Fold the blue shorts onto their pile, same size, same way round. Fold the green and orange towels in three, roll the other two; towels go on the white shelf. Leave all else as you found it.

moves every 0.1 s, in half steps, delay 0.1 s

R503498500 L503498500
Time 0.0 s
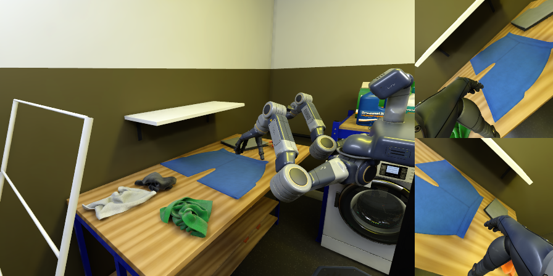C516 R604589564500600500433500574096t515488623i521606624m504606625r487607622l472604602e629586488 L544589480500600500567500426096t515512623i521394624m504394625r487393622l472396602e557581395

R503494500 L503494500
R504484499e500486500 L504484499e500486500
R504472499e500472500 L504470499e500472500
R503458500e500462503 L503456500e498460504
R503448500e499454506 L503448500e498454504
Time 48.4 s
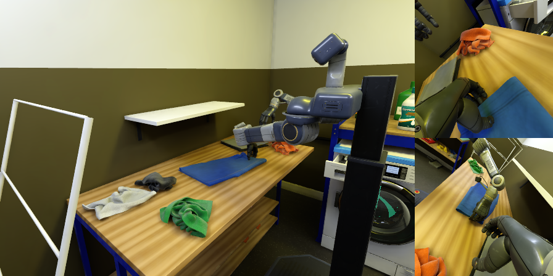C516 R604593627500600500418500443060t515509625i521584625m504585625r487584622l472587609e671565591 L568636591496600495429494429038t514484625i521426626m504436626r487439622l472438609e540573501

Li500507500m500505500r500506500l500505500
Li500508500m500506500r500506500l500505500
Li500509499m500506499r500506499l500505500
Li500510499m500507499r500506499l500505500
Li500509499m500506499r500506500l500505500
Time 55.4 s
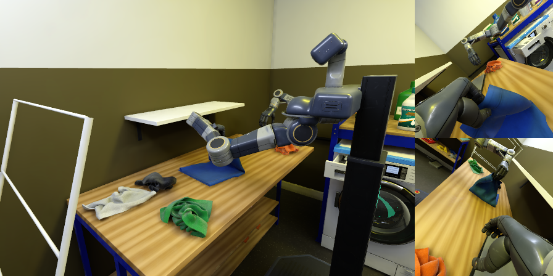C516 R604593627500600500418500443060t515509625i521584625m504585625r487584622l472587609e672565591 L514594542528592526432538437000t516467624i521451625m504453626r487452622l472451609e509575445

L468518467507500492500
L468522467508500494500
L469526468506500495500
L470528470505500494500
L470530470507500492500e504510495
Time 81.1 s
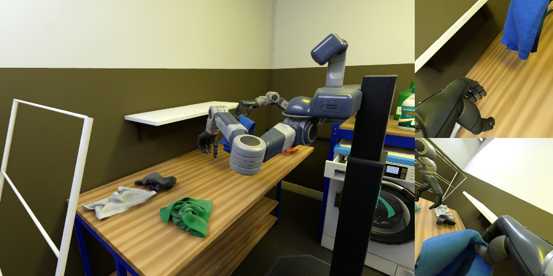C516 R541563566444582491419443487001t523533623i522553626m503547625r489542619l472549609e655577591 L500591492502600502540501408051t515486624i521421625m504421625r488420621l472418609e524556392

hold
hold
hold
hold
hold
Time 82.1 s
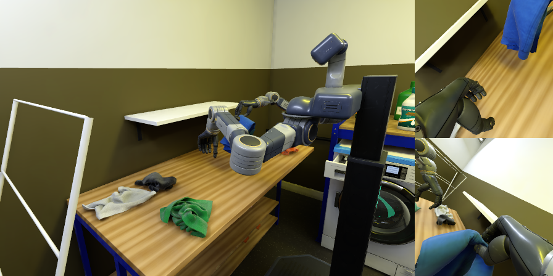C516 R541563566444582491419443487001t523533623i522553626m503547625r489542619l472549609e655577591 L500591492502600502540501408051t515486624i521421625m504421625r488420621l472418609e524556392

R498496501501506502500
R494494505500512503500
R490492510500516503500
R487492512500520503500
R484492512501524504500
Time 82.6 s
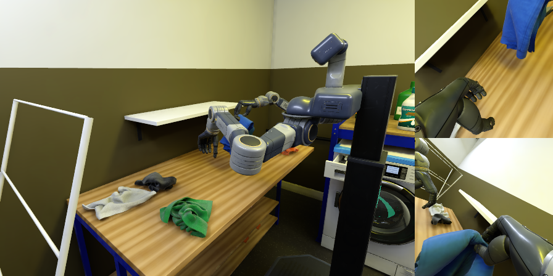C516 R539562568442581496419442495001t523533623i522553626m503547625r489542619l472549609e653576592 L500591492502600502540501408051t515486624i521421625m504421625r488420621l472418609e524556392

R484492512501526504500
R484494512501526504500
R484494515501526504500
R485496514501526504500
R485496514501526504500e466496498
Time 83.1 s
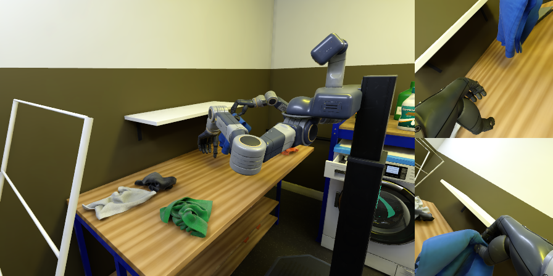C516 R534561573440579511422439514001t523533623i522553626m503547625r489542619l472549609e646577592 L500591492502600502540501408051t515486624i521421625m504421625r488420621l472418609e524556392

R484496512501526504500
R484496512502526503500
R486498511502524503500
R486498511501526504500
R487498512501526504500
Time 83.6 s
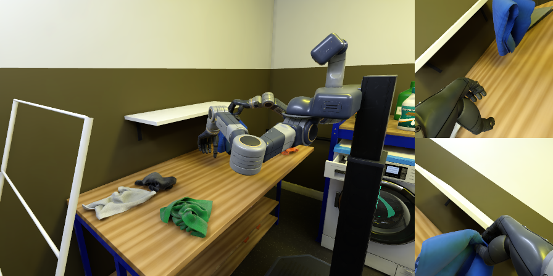C516 R529561577442577526429436531001t523533623i522553626m503547625r489542619l472549609e635577590 L500591492502600502540501408051t515486624i521421625m504421625r488420621l472418609e524556392

R484500512502526503500
R484504512501526502500
R484506512501526502500
R485508514502526503500e462492489
R486510511502526503500
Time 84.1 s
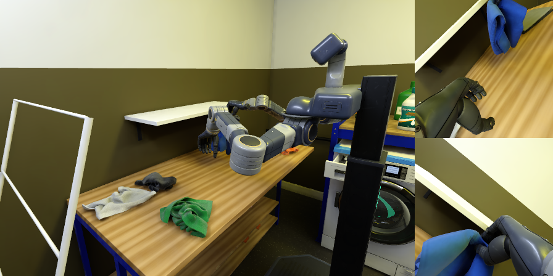C516 R524562581449576540440435547001t523533623i522553626m503547625r489542619l472549609e624576587 L500591492502600502540501408051t515486624i521421625m504421625r488420621l472418609e524556392

R490512507501526502500
R494514502501524502500
R502518496501516502500
R510524490
R520530480
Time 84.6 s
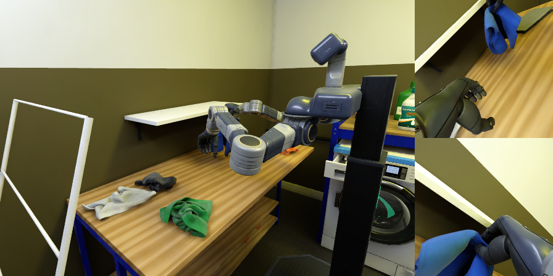C516 R522567582456575550451433556001t523533623i522553626m503547625r489542619l472549609e617577583 L500591492502600502540501408051t515486624i521421625m504421625r488420621l472418609e524556392

R525532477
R518520484e507510500
R508506494
hold
hold
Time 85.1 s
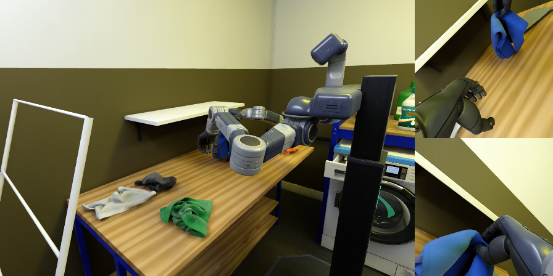C516 R525573578456574550451433556001t523533623i522553626m503547625r489542619l472549609e619580583 L500591492502600502540501408051t515486624i521421625m504421625r488420621l472418609e524556392

hold
hold
hold
hold
hold
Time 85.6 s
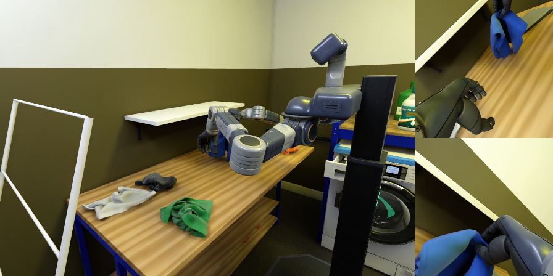C516 R525573578456575550451433556001t523533623i522553626m503547625r489542619l472549609e619580583 L500591492502600502540501408051t515486624i521421625m504421625r488420621l472418609e524556392

hold
R518516484
R532538469
R535544464
R534542465e511526492
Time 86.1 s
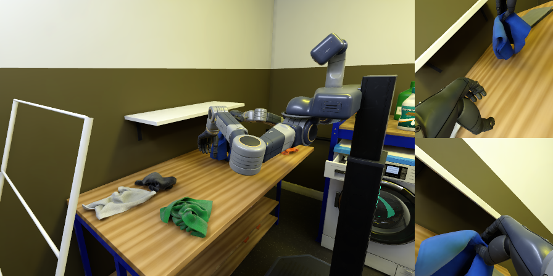C516 R529578574456574550451433556001t523533623i522553626m503546625r489542619l472549609e621586582 L500591492502600502540501408051t515486624i521421625m504421625r488420621l472418609e524556392

R532538466499502498500e508520494
R530536470495502496500
R527534470494500495500
R527534470494500495500
R529534469495500496500
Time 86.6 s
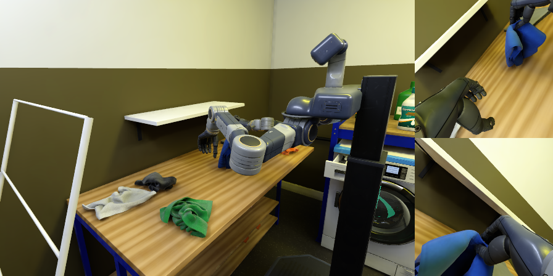C516 R537589565458577548450436558001t523533623i522552626m503546625r489542619l472549609e623592579 L500591492502600502540501408051t515486624i521421625m504421625r488420621l472418609e524556392

R530536470495500496500
R530534470494500495500e506516491
R530534470494500495500e503514490
R529534469494500495500e503518488
R529534469494502495500e504518485
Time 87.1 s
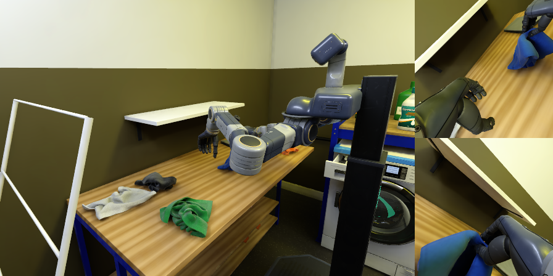C516 R544600556462581544447442562001t523533623i522552626m503546625r489542619l472549609e625597576 L500591492502600502540501408051t515486624i521421625m504421625r488420621l472418609e524556392

R529534469492500493500e504518485
R527532470492500493500
R529534471491500492500
R530534470488500491500
R530532470487502490500
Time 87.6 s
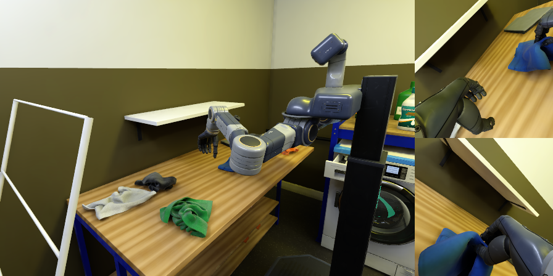C516 R552610547467587537443450566001t523533623i522552626m503546625r489542619l472549609e627603571 L500591492502600502540501408051t515486624i521421625m504421625r488420621l472418609e524556392

R529532471487500490500
R527532473489500488500
R524528475490500490500e503512488
R519522479491500492500
R516516485494500495500
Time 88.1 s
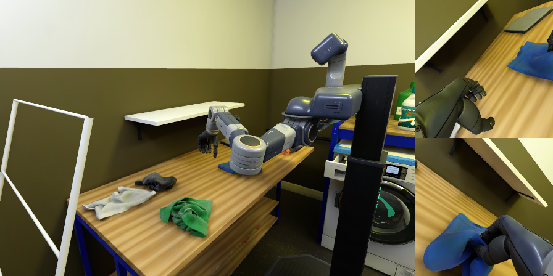C516 R559618540476593528439463570001t523533623i522552626m503546625r489542619l472549609e628607567 L500591492502600502540501408051t515486624i521421625m504421625r488420621l472418609e524556392

R510508493496500498500
hold
hold
hold
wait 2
R500492500499502498500
